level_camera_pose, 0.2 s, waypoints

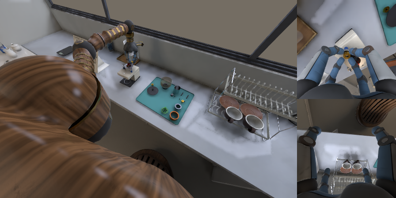R 573 352 -72, 0 100 0, -30 0 95, 195, tips 0 -110 179, 109 0 179, 0 109 179, -109 0 179. L -164 584 861, -5 100 -8, 89 1 -45, 29, tips 0 24 179, 25 0 178, 0 -25 179, -23 -1 178. Base. Camera 1655, 0 82 57, 100 0 0
R643588232500600500470500595195t500500500i500500500m500500500r500500500 L459646465495600492589501455029t500500500i500500500m500500500r500500500 B500500500

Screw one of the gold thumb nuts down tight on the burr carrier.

L459647465495600492600504491019t500495500i496500500m500505500r501501500
